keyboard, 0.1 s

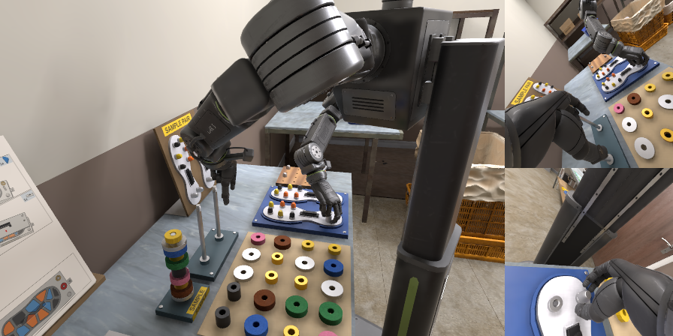R 223 529 815, -1 100 0, 50 0 -86, 28, tips 13 19 105, 20 59 105, 5 59 105, -8 33 56, -18 33 50. L -64 335 630, 0 100 0, -14 0 -99, 38, tips 13 -5 104, 12 -73 105, 5 -36 63, -9 -33 55, -18 -33 50. Base. Camera 572, -1 40 92, 100 3 0

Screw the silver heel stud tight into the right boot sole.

R> x1 L> x1
